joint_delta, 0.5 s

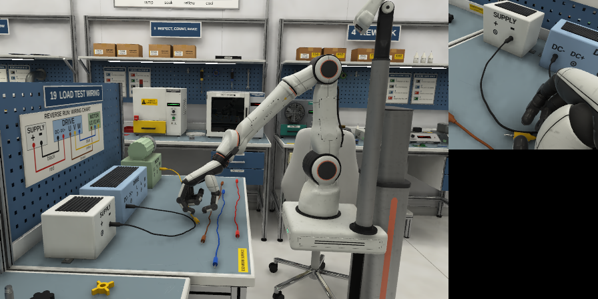R joints -7 -4 139 67 24 -67, 501 179 29, -7 37 -93, 98 18 0, 9, tips 25 45 154, 25 89 158, 9 62 105, -14 57 94, -30 55 85. Torso joints 444. Base. Camera 357 1267 467, 6 -98 -19, -100 -6 2

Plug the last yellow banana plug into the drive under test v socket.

R512492491448478591501t500500500i500499499m500500500r500500500l500501499
